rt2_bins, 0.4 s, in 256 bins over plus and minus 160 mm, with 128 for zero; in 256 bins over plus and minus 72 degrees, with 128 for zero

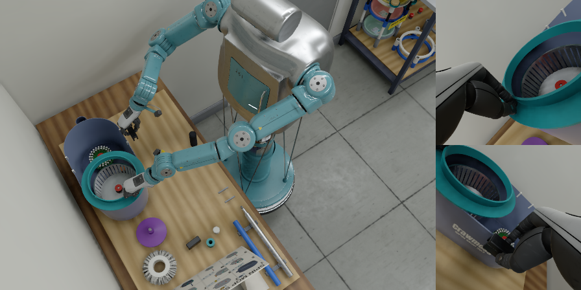R 513 -245 236, -1 0 -100, 98 -22 -1, 7, tips 15 33 124, 15 64 125, 7 45 63. L 672 -38 222, 21 -8 -97, -91 35 -22, 0, tips 10 -43 124, 17 -51 125, 6 -44 74. Base. Camera 833 634 1775, -30 -34 -89, -73 68 -2

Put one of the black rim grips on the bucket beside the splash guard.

0 149 110 130 128 127 130 255 128 128 128 128 128 128 128 128 128 128 128 128 128 128 128 255 128 128 128 128 128 128 128 128 128 128 128 128
